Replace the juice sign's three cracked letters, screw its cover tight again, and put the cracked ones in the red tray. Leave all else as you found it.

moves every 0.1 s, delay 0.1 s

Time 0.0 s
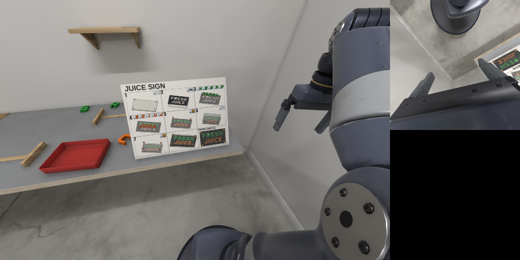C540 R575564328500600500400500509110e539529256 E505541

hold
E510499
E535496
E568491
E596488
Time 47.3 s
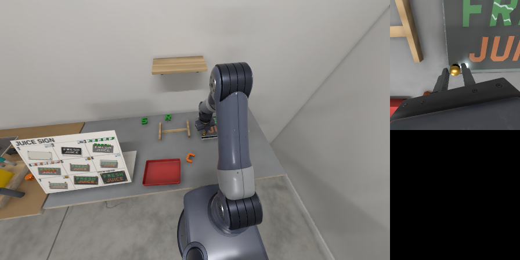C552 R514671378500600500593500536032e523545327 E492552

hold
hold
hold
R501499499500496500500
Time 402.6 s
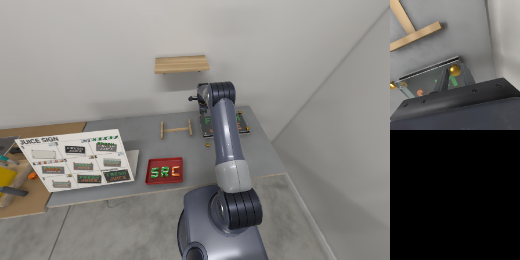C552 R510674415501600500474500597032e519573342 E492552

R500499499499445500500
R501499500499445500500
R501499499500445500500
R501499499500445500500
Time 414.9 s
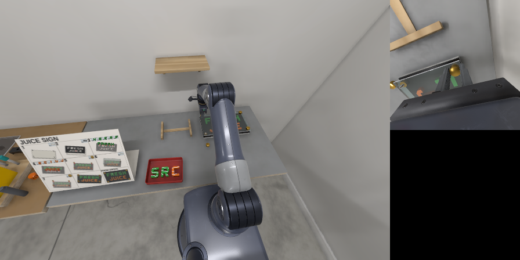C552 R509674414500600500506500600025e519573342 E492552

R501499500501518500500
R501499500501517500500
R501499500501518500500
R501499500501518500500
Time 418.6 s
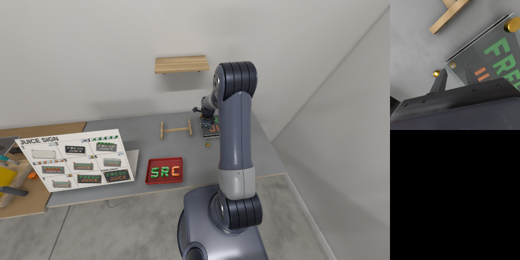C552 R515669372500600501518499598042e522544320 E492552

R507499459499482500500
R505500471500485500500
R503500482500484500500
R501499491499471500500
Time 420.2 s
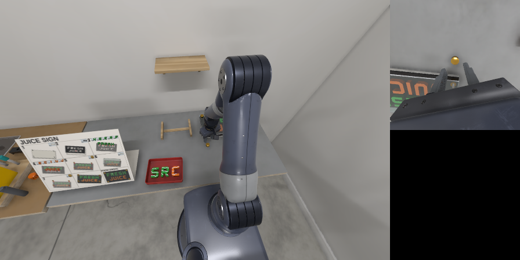C552 R518669358500600500423500437042e524539313 E492552

R500514499
R500516499
R500514500
R501508500
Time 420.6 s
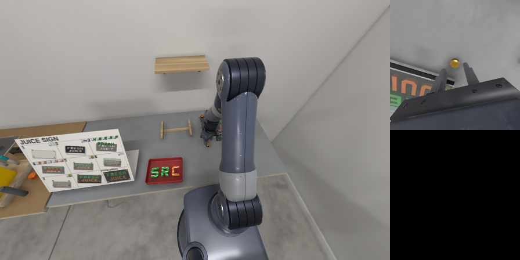C552 R517676358500600500428500431042e523543318 E492552

hold
hold
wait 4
R500504498
R500509498
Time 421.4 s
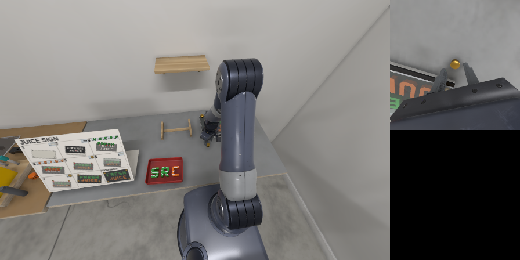C552 R518677358500600500428500431042e523544319 E492552

R500513499
R501513499
R501511499
R500509499
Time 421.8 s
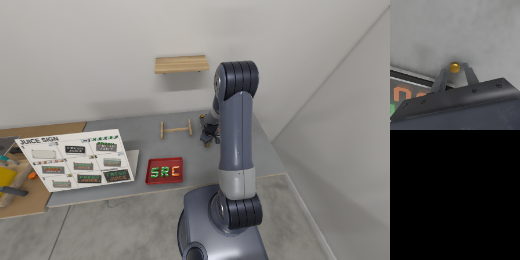C552 R518682358500600500428500431042e522547323 E492552

hold
hold
hold
R501500499500500500476
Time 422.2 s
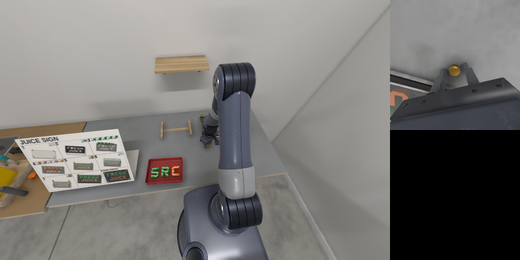C552 R517684358500600500428500431042e522548324 E492552

hold
hold
hold
hold
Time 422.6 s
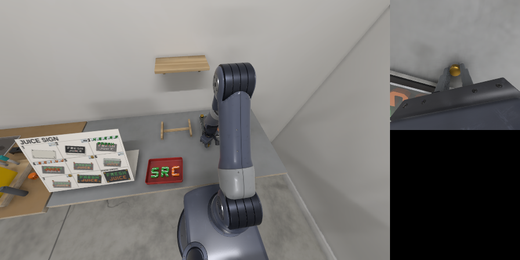C552 R518684358500600500428500431025e522548324 E492552

hold
hold
R500499500500500500490
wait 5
R501492499
R501484499
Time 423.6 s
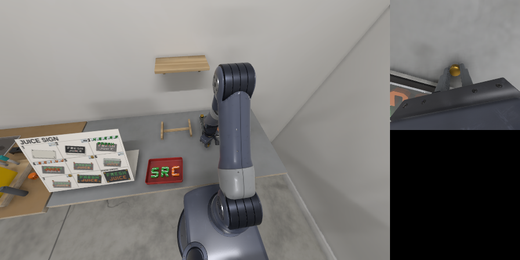C552 R517684358500600500428500431025e522548323 E492552

R501473499
R500466502
R497468515
R494477528
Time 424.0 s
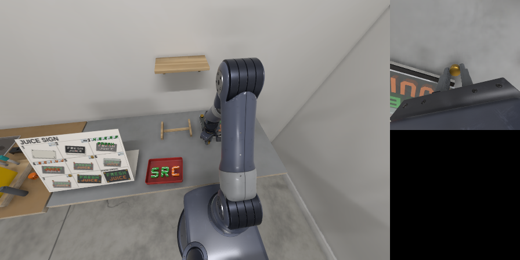C552 R517672359500600500428500431025e523541315 E492552

R493487534
R494496531
R496502522
R498504514
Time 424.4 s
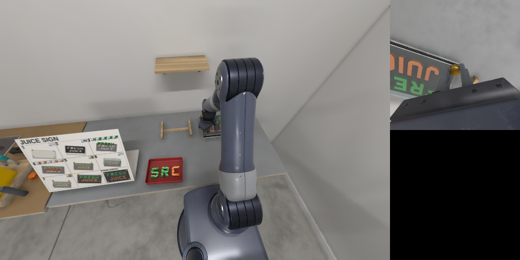C552 R514667373500600500428500431025e522544320 E492552

R499506507
R500506503
R500504500
hold
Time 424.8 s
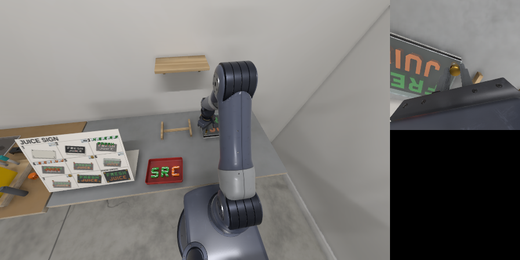C552 R514670376500600500428500431025e522547322 E492552

hold
hold
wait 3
R502500499
R503500500
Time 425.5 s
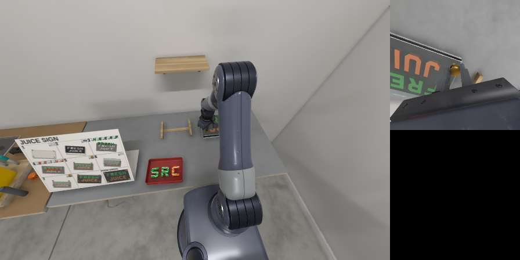C552 R514670376500600500428500431025e522547322 E492552

R502501500
R501502500
R501503499
R501503499
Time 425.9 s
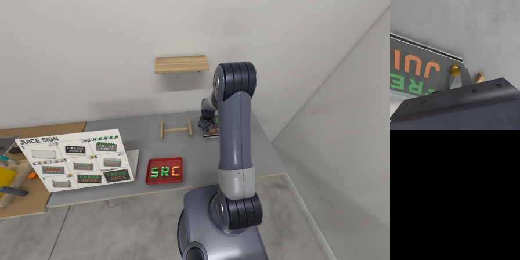C552 R515671376500600500428500431025e522547323 E492552

R500503499
R500503499
R501503499
R501503499
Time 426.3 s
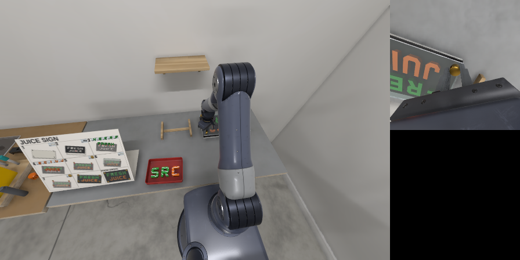C552 R515673376500600500428500431025e522548324 E492552

R500499499
hold
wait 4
R500499499500522500500
R500499499500544500500
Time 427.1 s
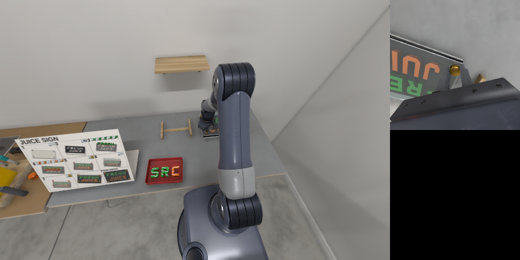C552 R517677379500600500425500434025e524552327 E492552

R501499500500551500500
R501499500500551500500
R501499500500553500500
R501499500500553500500
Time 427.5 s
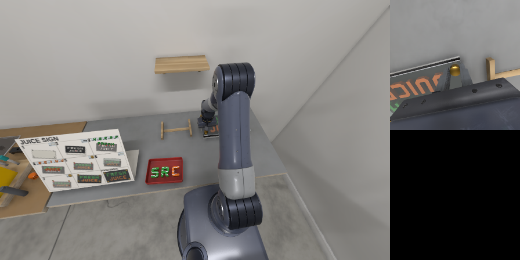C552 R514673376500600500400500505025e522548324 E492552

R501499500500552500500
R501499500501551500500
R501499500501552500500
R502499499500553500500
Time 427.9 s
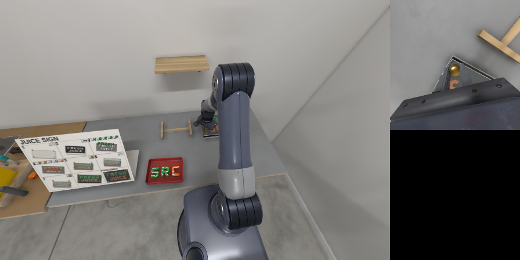C552 R514673376500600500433500575025e522548324 E492552

R502499499500552500500
R502499499501552500500
R502499499501552500500
R502499499500552500500
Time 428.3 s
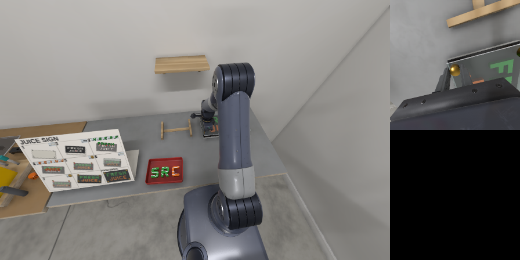C552 R514673376500600500506500600025e522548324 E492552

R502499499500553500500
R502499498501552500500
R502499498500551500500
R502499498500549500514
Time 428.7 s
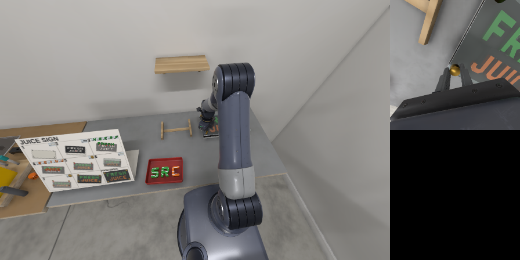C552 R514673376499600500576500565025e522548324 E492552

R502499498500530499507
R501499499500506499500
R500500499500478500500
R500500499500456500500
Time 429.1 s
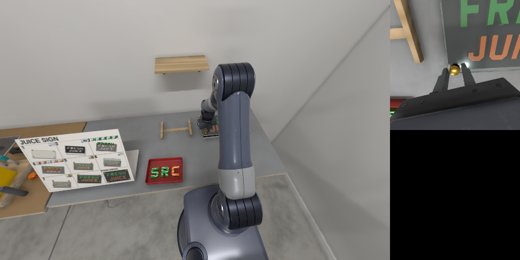C552 R517677379500600500592500540032e524553327 E492552

R501499499500447500500
R501499499500445500500
R501499499500444500500
R500500499499445500500
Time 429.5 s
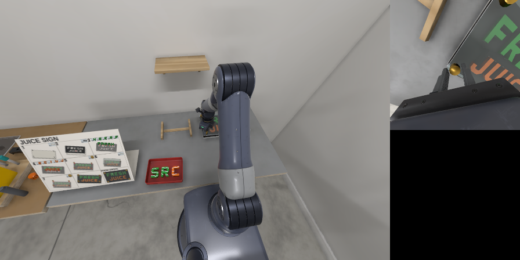C552 R515673376500600500536500593032e522548324 E492552

R500500499499445500500
R500499499500444500500
R501499500500444500500
R501499500500445500500
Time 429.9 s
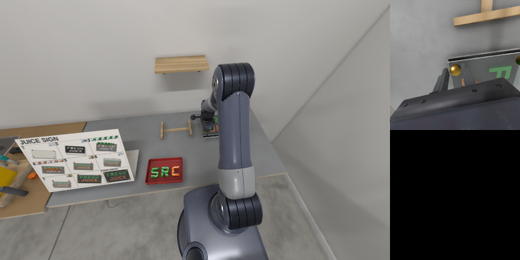C552 R514673376500600500454500589032e522548324 E492552

R501500499500445500500
R500499499500445500500
R500499499500444500500
R501499499500445500500
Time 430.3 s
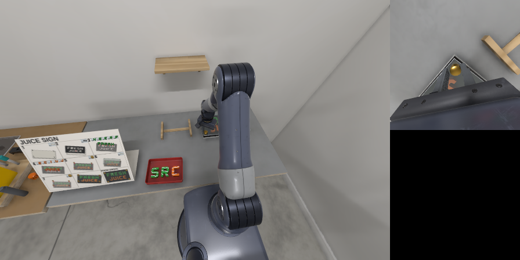C552 R514673376500600500403500525032e522548324 E492552

R501500499500446500500
R500500499500445500500
R500499499500445499500
R501499499500445499500
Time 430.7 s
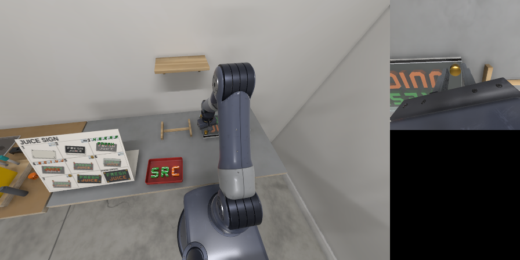C552 R515673376500600500416500445032e522548324 E492552

R501499499499445500500
R501500499499445500500
R500500500500445500500
R500499500500445500500
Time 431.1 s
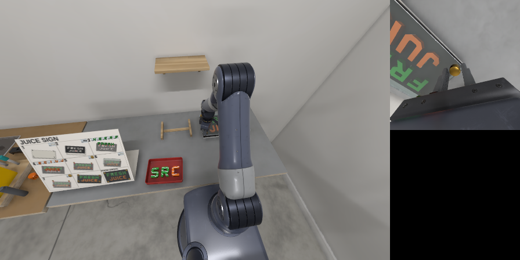C552 R515673376500600500485500401032e522548324 E492552

R501499499500445500500
R501499499500445500500
R500499499500446500500
R500499499500445500500
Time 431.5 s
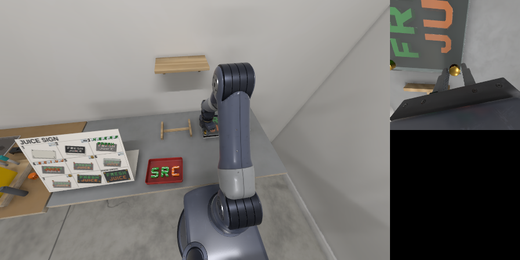C552 R515673376500600500563500422032e522548324 E492552

R501500499500445500500
R501500500500449500500
R500499500500468500500
R500499499500489500500
